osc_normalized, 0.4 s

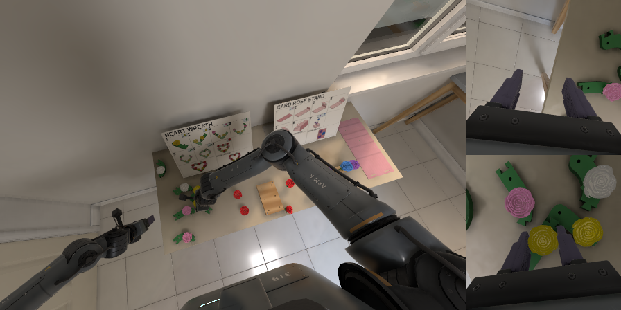R 328 136 46, 5 35 -93, 99 -13 0, 44. L 308 380 107, 30 1 -95, 5 -100 0, 66. Base. Camera 214 -16 893, 35 -10 -93, -28 -96 0

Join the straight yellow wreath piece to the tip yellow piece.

[0.001, 0.001, -0.026, 0.000, 0.000, 0.000, 0.28, 0.000, 0.000, 0.000, 0.000, 0.000, 0.000, -0.40, 0.000, 0.000, 0.000]
